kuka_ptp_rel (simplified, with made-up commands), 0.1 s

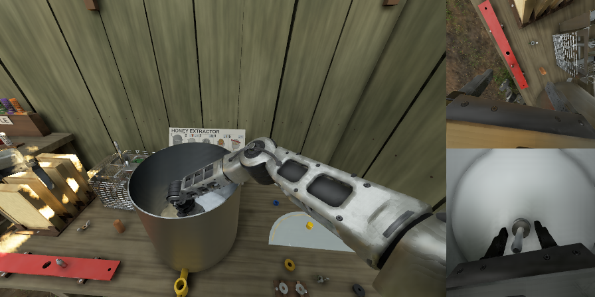R joints 81 0 -126 62 -96 62 -56, 506 -54 42, 16 -21 -97, -81 -59 0, 56. L joints 109 42 -123 57 -67 82 -142, 558 386 290, 0 0 -100, 50 -87 0, 110. Torso joints 394. Base. Head -20 32. Camera 124 -31 609, 79 -29 -53, -35 -94 0

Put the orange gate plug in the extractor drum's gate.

R: PTP_REL {A1 1.09, A2 0.59, A3 0.25, A4 1.54, A5 0.16, A6 0.52, A7 0.43}
